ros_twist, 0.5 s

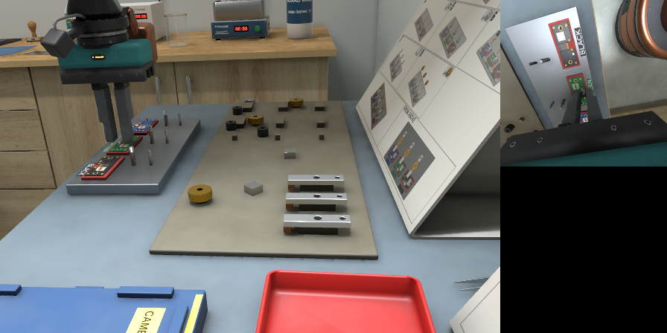R 668 12 35, 1 0 -100, -97 24 -1, 12. Camera 769 -625 230, 11 92 -38, 99 -14 -5

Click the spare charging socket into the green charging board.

twist: {linear: {x: -0.001, y: 0.000, z: -0.005}, angular: {x: 0.00, y: 0.00, z: 0.00}}
gripper: {position: 0.009}
